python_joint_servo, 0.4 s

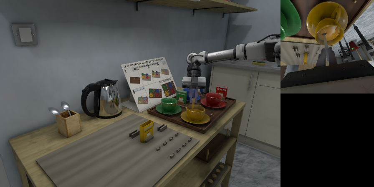R joints 55 96 -106 77 -50 95 58, 718 -102 121, -44 37 -82, -64 -77 0, 10. Torso joints 676. Base. Camera 114 521 461, 83 -45 -34, -48 -88 -1
arm.servo_j([0.953, 1.679, -1.849, 1.343, -0.875, 1.653, 1.007])
arm.gripper.move(0.010)
torso.move(0.676)
base.move(0.000, 0.000, 0.000)

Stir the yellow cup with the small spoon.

arm.servo_j([1.030, 1.692, -1.851, 1.420, -0.880, 1.642, 1.001])
arm.gripper.move(0.000)
